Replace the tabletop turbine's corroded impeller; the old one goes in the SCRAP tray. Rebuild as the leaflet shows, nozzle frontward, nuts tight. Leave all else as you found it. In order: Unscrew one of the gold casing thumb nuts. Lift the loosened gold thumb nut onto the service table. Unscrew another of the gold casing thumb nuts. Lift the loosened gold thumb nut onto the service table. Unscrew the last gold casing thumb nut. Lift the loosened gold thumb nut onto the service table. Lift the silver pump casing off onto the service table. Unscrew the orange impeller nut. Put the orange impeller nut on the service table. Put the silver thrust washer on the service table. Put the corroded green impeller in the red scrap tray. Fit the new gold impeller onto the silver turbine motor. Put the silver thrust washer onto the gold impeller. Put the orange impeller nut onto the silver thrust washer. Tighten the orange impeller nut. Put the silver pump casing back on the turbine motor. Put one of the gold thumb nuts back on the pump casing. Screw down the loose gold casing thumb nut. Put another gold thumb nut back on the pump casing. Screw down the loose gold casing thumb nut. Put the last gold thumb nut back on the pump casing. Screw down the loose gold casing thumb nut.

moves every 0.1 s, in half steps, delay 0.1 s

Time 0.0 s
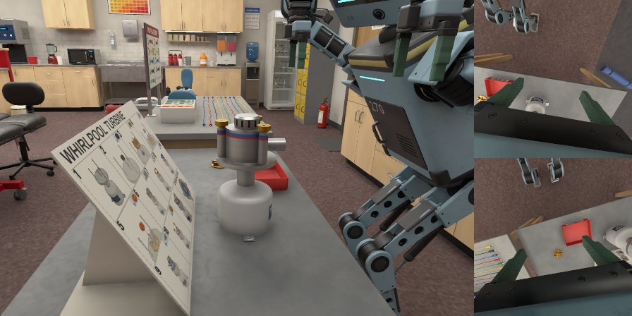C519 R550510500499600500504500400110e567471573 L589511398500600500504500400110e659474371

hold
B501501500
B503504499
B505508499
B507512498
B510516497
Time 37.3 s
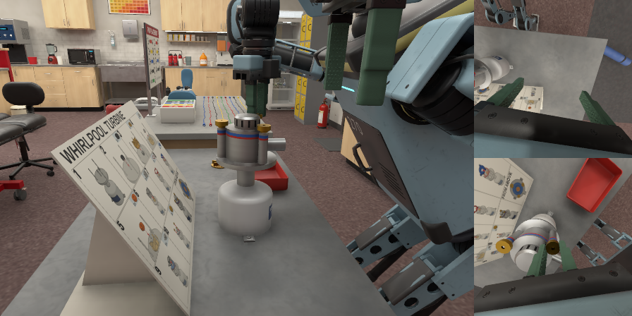C519 R514534419500600500559500581025e513495494 L531511328500600500496500400110e598474295

R500498500498398502500
R500496500500396500500e502492500
R500496500500396500500e504486504
R500494500498398500500
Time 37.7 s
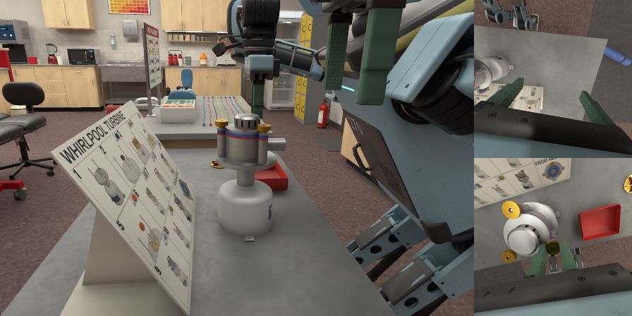C519 R514534419500600500484500599025e513494494 L531511328500600500496500400110e598474295

R500496500498404500500e496514496
R500498500500440500500
R500500500
hold
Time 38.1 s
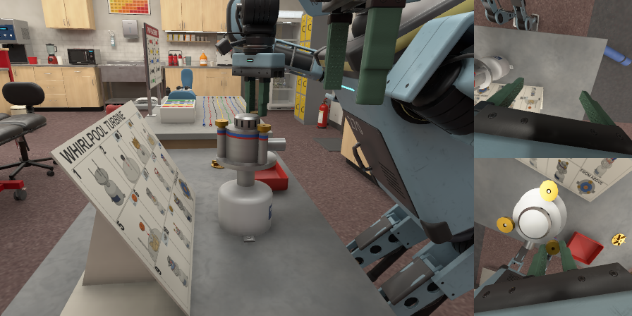C519 R514533419500600500428500569025e513495494 L531511328500600500496500400110e598474295

R500500500500500500500
hold
R500496500
R500474502500502500500e510464507
R493454510500508500500e517442515
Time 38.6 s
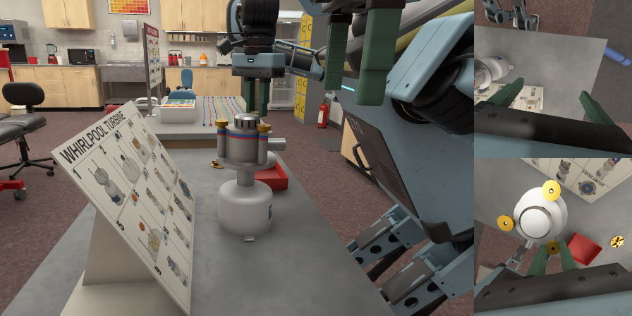C519 R514533419500600500427500568025e513496494 L531511328500600500496500400110e598474295

R473460540500532500500
R449480573500558500500
R434492594500576500500
R429496602502582500500e516498585
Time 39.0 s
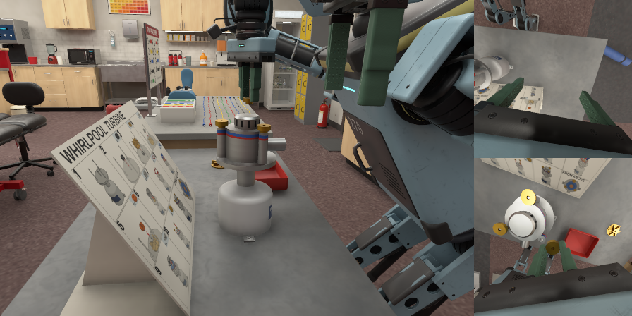C519 R508526427500600500446500584025e516488502 L531511328500600500496500400110e598474295

R429496604502584500500e523492582
R429496602500586500500e523496574
R429504604500590500500e522504566
R431518602502594500500e520510557
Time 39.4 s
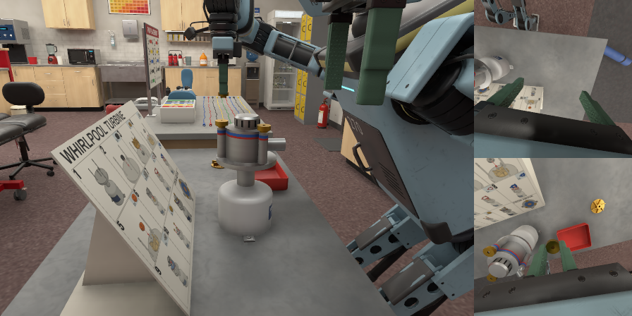C519 R493525450500600499507501600025e520487520 L531511328500600500496500400110e598474295

R438540588502600500500e519516551
R449566571502604500500e513522541
R465594550502606500500
R478612531500602500500
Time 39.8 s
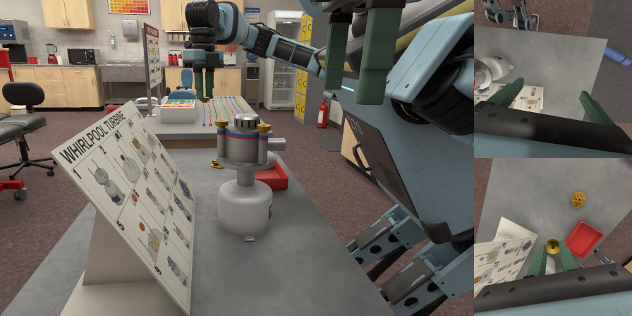C519 R480534470500600500574500567025e524491531 L531511328500600500496500400110e598474295

R489622513500594500500
R498624504500588500500
R500624498500586500500
R500622500500584500500
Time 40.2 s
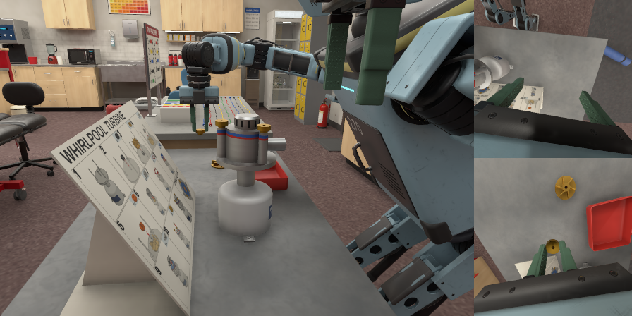C519 R477560474500600500600500501025e523503535 L531511328500600500496500400110e598474295

R500610500500574500500
R500594500500562500500
R500568498500540500500e496528494
R500546498500518500500
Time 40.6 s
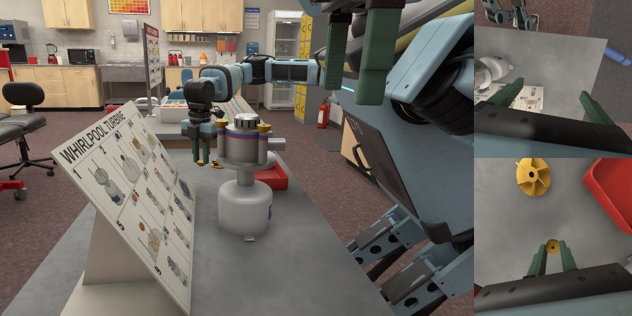C519 R477584474500600500585500447025e521515534 L531511328500600500496500400110e598474295

R500530500
R502528502500502500500
R500516500
hold
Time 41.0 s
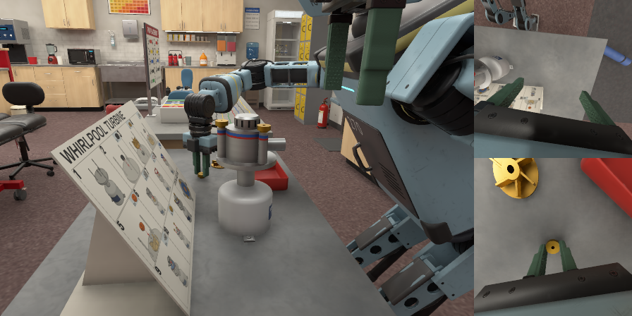C519 R477592474500600500580500440025e521518533 L531511328500600500496500400110e598474295

R500508500
hold
R498500500
hold
hold
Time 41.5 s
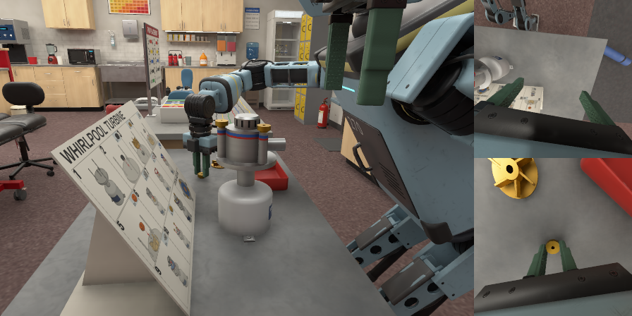C519 R477592474500600500580500440025e521518533 L531511328500600500496500400110e598474295

hold
R500500500500500500511
hold
hold
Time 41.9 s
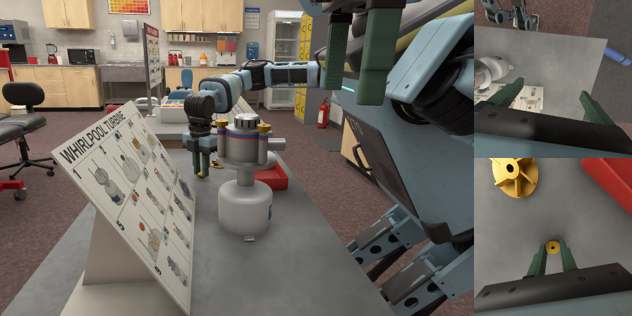C519 R477592474500600500580500440032e521519533 L531511328500600500496500400110e598474295

hold
hold
R500482500
R502458500500504500500
R500426500500516500500
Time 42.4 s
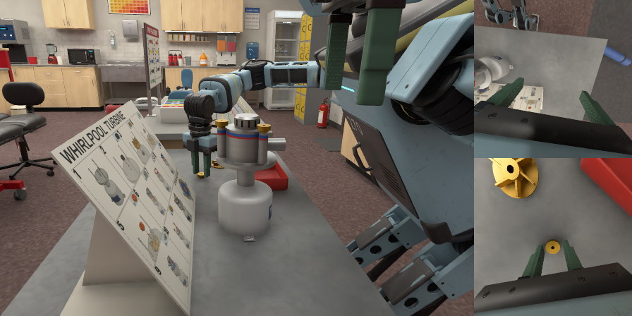C519 R477591474500600500580500440036e521518534 L531511328500600500496500400110e598474295

R500400500500532500500e507450511
R500384500500540500500e508436507
R500378500500542498500
R500376500500544498500
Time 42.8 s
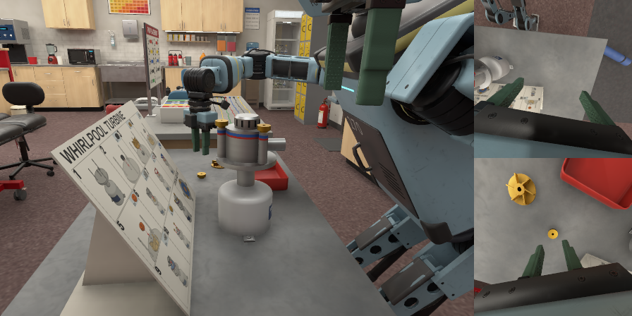C519 R477570474499600500566500425036e522508535 L531511328500600500496500400110e598474295

R500376498500544500500
R503378490500546500500e507436484
R508382476500550498500e504434472
R513396451500554498500e497440456
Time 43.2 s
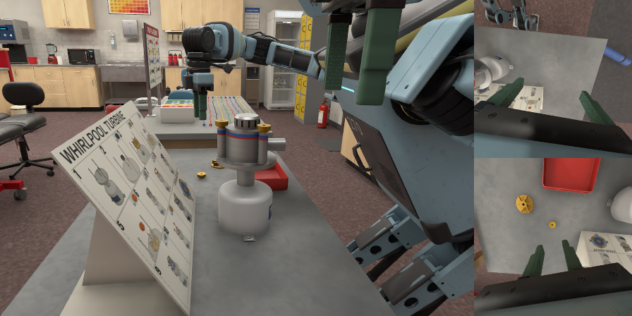C519 R477543473499600500537500407036e524495534 L531511328500600500496500400110e598474295

R521416423500558498500e492444439
R527446402502556498500e487454425
R531470388502550500500e485464417
R532490382500546500500e486474413
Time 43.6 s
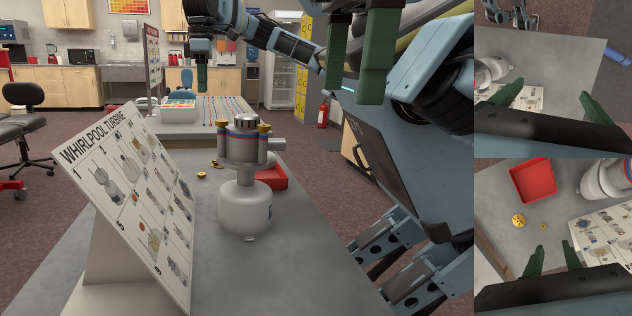C519 R481525458500600500495500400036e522482521 L531511328500600500496500400110e598474295

R532498380498546500500e488480409
R532502380500544500500e494482403
R532502380500544500500e499486398
R534502382500544500500e505490398
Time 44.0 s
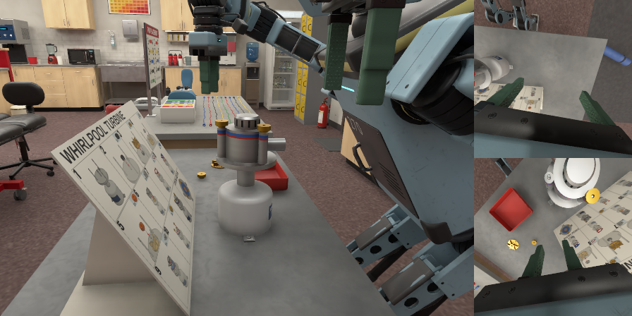C519 R488523431500600500462500408036e520477500 L531511328500600500496500400110e598474295

R531502388498542500500e511492400
R523512417498530500500
R513520451500518500500
R503516480
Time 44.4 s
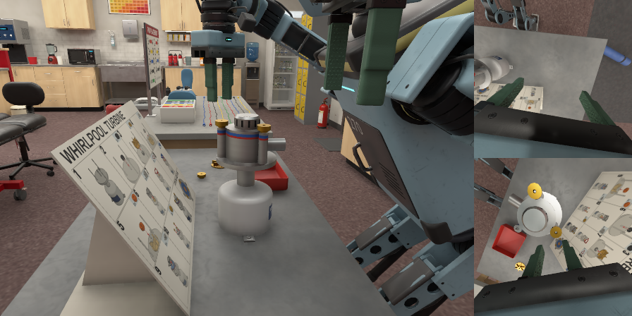C519 R494524408500600500436500423036e521476480 L531511328500600500496500400110e598474295

R500508494
hold
hold
hold
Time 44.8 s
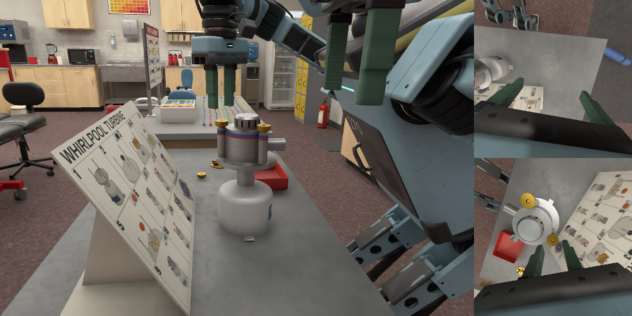C519 R495526405500600500434500425036e521477477 L531511328500600500496500400110e598474295

R500518502
R502538502
R500542500500502500500
R500536500
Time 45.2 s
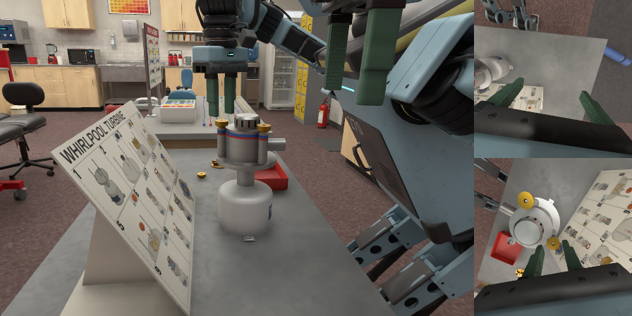C519 R495532406500600500434500425036e520479478 L531511328500600500496500400110e598474295

R500522500
hold
hold
hold
R500500500498456502480e498502502
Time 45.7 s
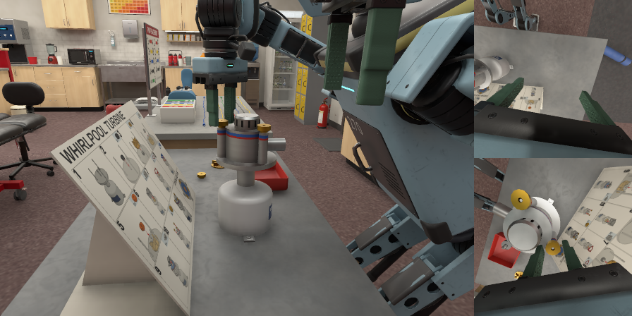C519 R495535406500600500433500426036e519481478 L531511328500600500496500400110e598474295

R500500500498410502500
R500500500500396500500
R500500500500396500500e492518499
R500500500500396502500
